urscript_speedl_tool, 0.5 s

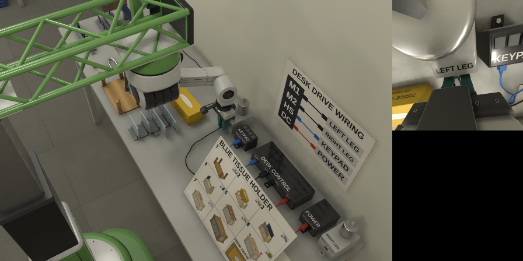R 119 1330 1074, 2 100 1, 50 0 -86, 19. Base. Camera 1370, 0 79 62, 100 0 0

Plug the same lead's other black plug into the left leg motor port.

speedl(in_tool([-0.001, 0.000, -0.002, 0.00, 0.00, 0.00]), a=5)
rq_move(167)
set_base([0.000, 0.000, 0.000])
